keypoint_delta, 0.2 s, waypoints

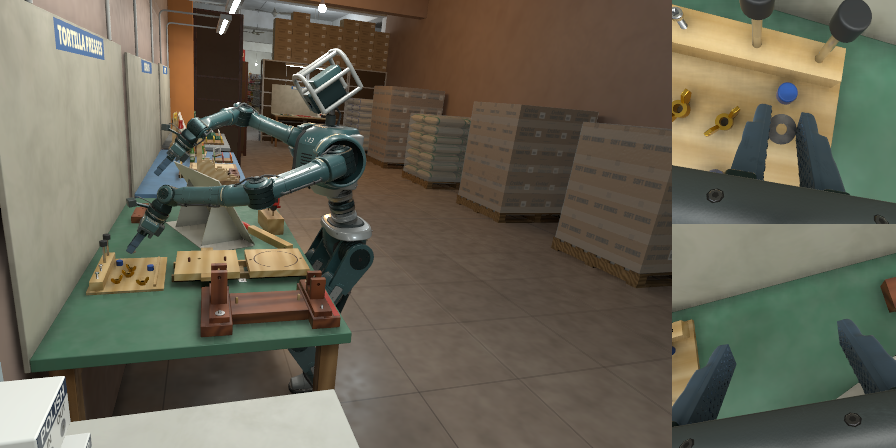R -626 320 1582, -62 76 -17, -26 0 97, 82. L -610 519 1293, -55 82 -17, -31 -1 95, 21. Base. Camera 1387, 2 29 96, 100 -8 0

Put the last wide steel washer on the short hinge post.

R500500500500499500501501500 L505499501501500497498500505
